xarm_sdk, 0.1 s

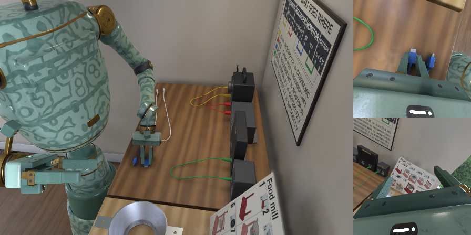R 418 -272 1247, 87 49 -9, 44 -65 62, 110. L 297 77 860, 17 -45 -88, -94 -34 0, 20. Base. Camera 744 -469 1632, -38 69 -62, 89 46 -3
right.set_servo_cartesian([417.5, -272.4, 1246.9, 98.7, -51.3, 112.8])
right.set_gripper_position(850)
left.set_servo_cartesian([296.6, 77.4, 859.8, 180.0, -28.9, -69.9])
left.set_gripper_position(153)
base.move(0.0, 0.0, 0.0)

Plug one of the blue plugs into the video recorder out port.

right.set_servo_cartesian([417.6, -272.5, 1246.8, 98.7, -51.3, 112.8])
left.set_servo_cartesian([296.8, 77.3, 870.5, 180.0, -29.0, -70.0])
left.set_gripper_position(0)
base.move(0.1, 0.0, 0.0)
